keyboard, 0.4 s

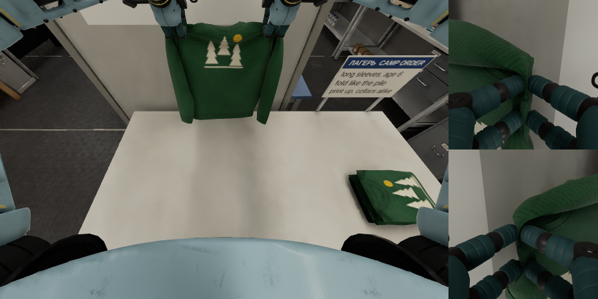R 143 178 558, -1 67 74, 1 74 -67, 0, tips 19 -11 129, 19 5 128, -19 7 129, -19 -8 130. L -139 179 555, -1 67 74, -1 -74 67, 0, tips 19 10 129, 19 -6 128, -19 -7 129, -19 9 129. Base. Head 0 57. Camera 637, 0 84 54, 100 0 0

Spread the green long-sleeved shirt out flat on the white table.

-
